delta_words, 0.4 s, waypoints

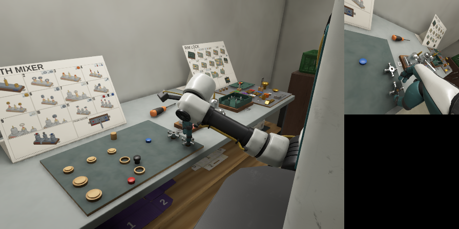R 63 386 723, 0 100 0, -1 0 100, 42, tips 15 19 124, 24 76 126, 6 76 125, -9 40 66, -21 39 60. Base. Camera 434, 1 39 92, 100 -2 0

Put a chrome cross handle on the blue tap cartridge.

R down 17 tipaway 0t500500500i500500500m500500500r500500499l500500500 B500500500
